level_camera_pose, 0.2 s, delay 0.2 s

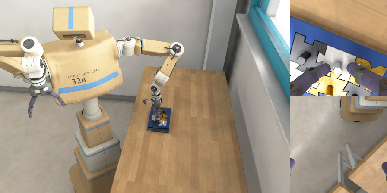R -451 749 869, 0 100 0, 87 0 50, 126, tips 0 -74 146, 0 74 147. L 60 1146 1262, 1 100 -2, -28 2 96, 23, tips 0 20 146, 0 -19 146. Base. Camera 1186, -1 62 79, 100 1 0
R387687467500600500587500550126t500500500i500500500 L515786565501600498472502596023t500500500i500500500 B500500500

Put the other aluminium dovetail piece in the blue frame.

L516774566501600498472502596025t500501500
